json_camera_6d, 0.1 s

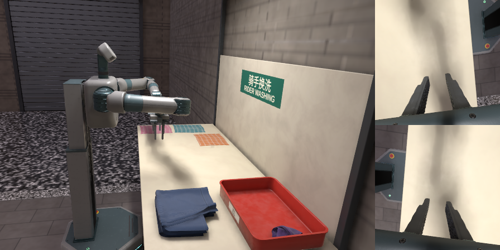R -202 89 1855, -6 95 30, 98 0 20, 39. L -239 31 2034, -2 96 28, -98 4 -19, 39. Base. Camera 775, 4 -96 -29
{"right": {"position": [-0.202, 0.089, 1.855], "rotation": [-0.195, -0.302, 0.933, 0.979, -0.004, 0.203], "gripper": 0.039}, "left": {"position": [-0.239, 0.031, 2.034], "rotation": [0.189, 0.275, -0.943, -0.982, 0.036, -0.186], "gripper": 0.039}, "base": [0.000, 0.000, 0.000]}

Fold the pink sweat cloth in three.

{"right": {"position": [-0.202, 0.089, 1.855], "rotation": [-0.205, -0.286, 0.936, 0.978, -0.021, 0.208], "gripper": 0.039}, "left": {"position": [-0.238, 0.032, 2.034], "rotation": [0.198, 0.294, -0.935, -0.980, 0.024, -0.200], "gripper": 0.039}, "base": [-0.009, 0.064, -0.001]}
